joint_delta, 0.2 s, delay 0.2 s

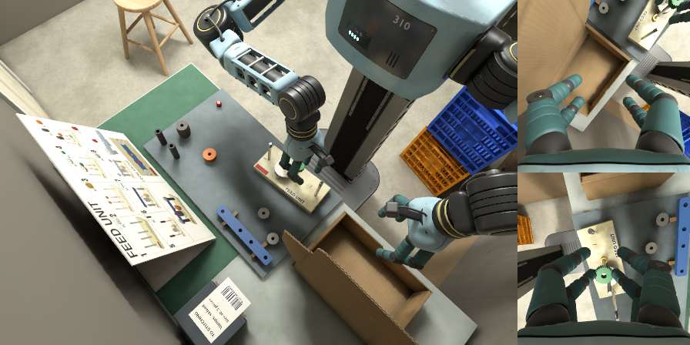R joints 65 16 -73 110 -112 91 -83, 370 65 131, 4 26 -97, 99 -16 0, 35, tips 19 -25 131, 19 26 131, -19 19 132, -19 -18 132. L joints 95 85 -79 125 -77 89 -103, 395 292 246, 14 -20 -97, -81 -58 0, 58, tips 19 37 131, 19 -37 131, -19 -38 131, -19 38 131. Torso joints 740. Base. Camera 673 217 847, -28 -28 -92, -73 69 1

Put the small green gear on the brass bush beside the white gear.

R489499493495486491496501i500500500m500483494r500517493 L500500500500500499500501t500500500i500500500m500501500 B500500500
